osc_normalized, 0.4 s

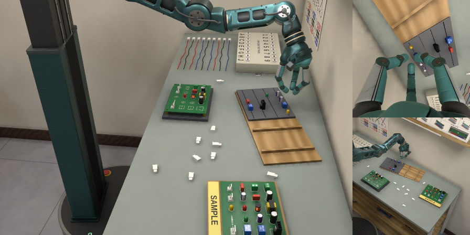R 687 -152 113, 0 0 -100, -57 82 0, 15, tips 0 -16 153, 14 8 152, -14 8 152. Base. Camera 357 -1232 715, -4 84 -55, 100 2 -4

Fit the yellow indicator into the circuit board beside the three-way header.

[0.001, -0.001, -0.227, 0.000, 0.000, 0.000, 0.79, 0.000, 0.000, 0.000, 0.000, 0.000, 0.000, 0.000, 0.000, 0.000, 0.000, 0.000, 0.000]
